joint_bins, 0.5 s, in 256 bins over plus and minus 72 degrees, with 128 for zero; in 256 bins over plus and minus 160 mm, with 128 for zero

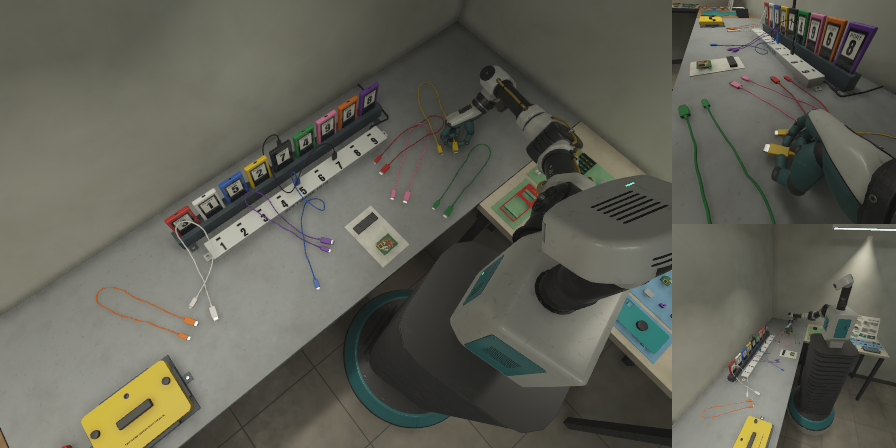R joints 10 57 51 104 -90 -59, 302 -520 15, -29 45 -85, 84 54 0, 5, tips 19 31 108, 18 58 109, 6 44 64, -10 41 57, -21 41 52. Torso joints 423. Base. Camera 183 302 1143, 22 -31 -93, -81 -59 1

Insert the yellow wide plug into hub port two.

135 129 124 125 123 129 0 128 127 128 128 129 129 128 128 128 128 129 128 128 128 128 128 128 128 128
